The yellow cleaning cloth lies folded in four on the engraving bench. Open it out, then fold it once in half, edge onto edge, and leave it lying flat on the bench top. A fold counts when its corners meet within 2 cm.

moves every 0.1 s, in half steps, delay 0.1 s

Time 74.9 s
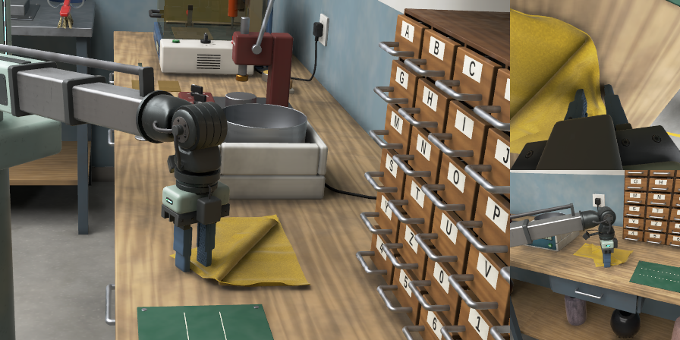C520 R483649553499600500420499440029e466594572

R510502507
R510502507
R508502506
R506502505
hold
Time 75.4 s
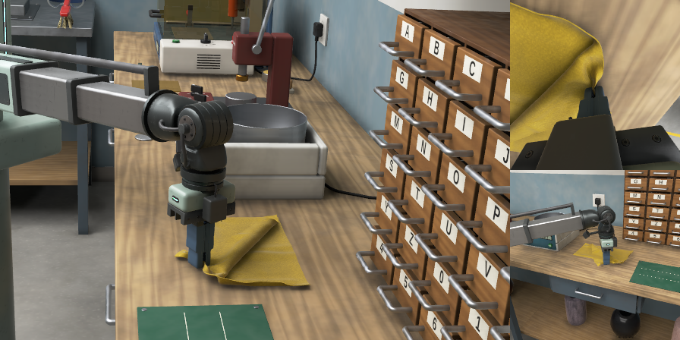C520 R485648555499600500420499439002e468594573

hold
hold
R505492498500510500500
R511480496500522500500
R519464491500544500500
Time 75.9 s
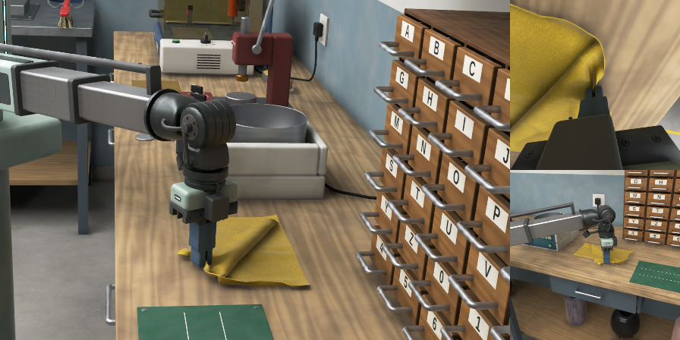C520 R486647555499600500418499443002e469593573

R528456486500564500500
R536456483500578500500
R539460482500582500500
R538464484504584502500
R538468484510584502500
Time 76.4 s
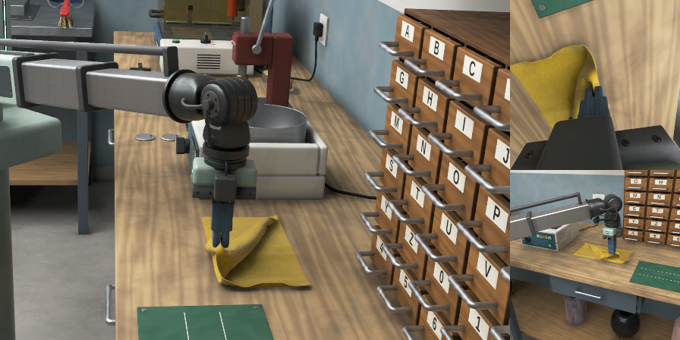C520 R494637551499600500400499499002e476584569

R538480484515582505500
R536494483518582508500
R536510483520582514500
R536522483519582515500
R536530483519580517500
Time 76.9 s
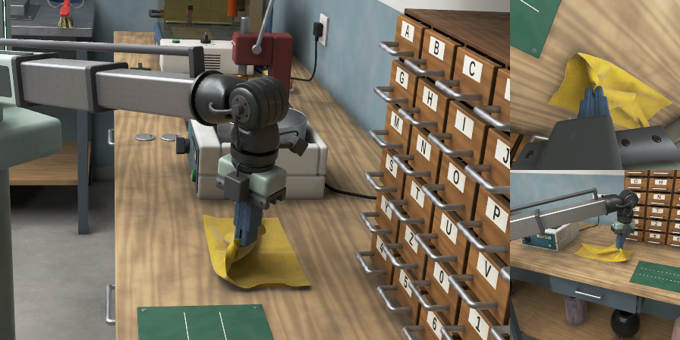C520 R503635547497599517426486566002e487581557

R535530485518578519500
R536534483516572523500
R535538485516564523500
R527534488509540515500
R516524494
